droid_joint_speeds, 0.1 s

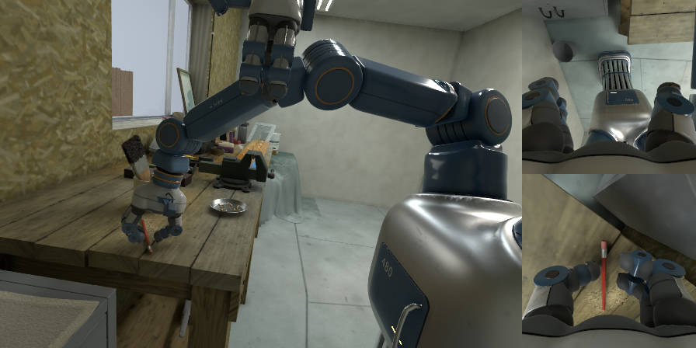R joints -23 84 -48 55 -131 -46 130, 662 -77 33, 21 13 -97, 82 51 24, 20, tips 0 -22 108, 15 20 110, -16 21 109. L joints -25 24 -2 95 -19 70 122, 444 59 355, 0 0 -100, 0 -100 0, 115, tips 0 72 116, 15 -71 117, -15 -71 117. Torso joints 317. Camera 422 424 325, 4 -97 -24, -99 -7 13

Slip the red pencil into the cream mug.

[0.02, 0.06, -0.01, -0.05, 0.01, 0.01, 0.06, 0.83, 0.000, 0.000, 0.000, 0.000, 0.000, 0.000, 0.000, 0.000, 0.000, 0.00, 0.00, 0.00, 0.00, 0.00, 0.00, 0.00, 0.00, 0.000, 0.000, 0.000, 0.000, 0.000, 0.000, 0.000, 0.000, 0.000, 0.000]
